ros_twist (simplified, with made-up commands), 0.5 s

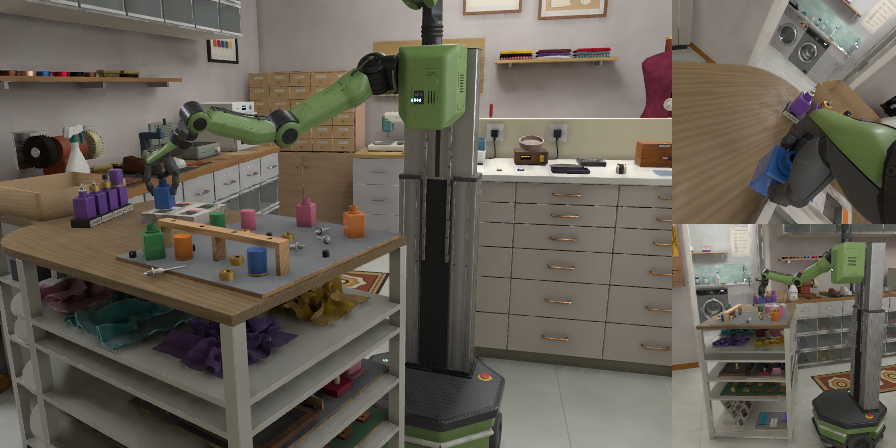R 562 -619 988, -2 2 -100, 24 -97 -2, 39, tips 15 19 124, 24 72 125, 7 74 125, -10 42 56. Base. Camera 1808 418 1260, -90 -38 -24, -38 92 -2

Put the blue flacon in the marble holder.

twist: {linear: {x: -0.097, y: -0.101, z: -0.020}, angular: {x: -0.04, y: -0.01, z: -0.38}}
gripper: {position: 0.024}
thumb: {thumb_x: 0.000, thumb_y: 0.000, thumb_z: 0.000}
index: {index_x: 0.000, index_y: 0.000, index_z: 0.000}
middle: {middle_x: 0.000, middle_y: 0.000, middle_z: 0.000}
ring: {ring_x: 0.000, ring_y: 0.000, ring_z: 0.000}
cmd_vel: {linear: {x: 0.000, y: 0.000}, angular: {z: 0.000}}
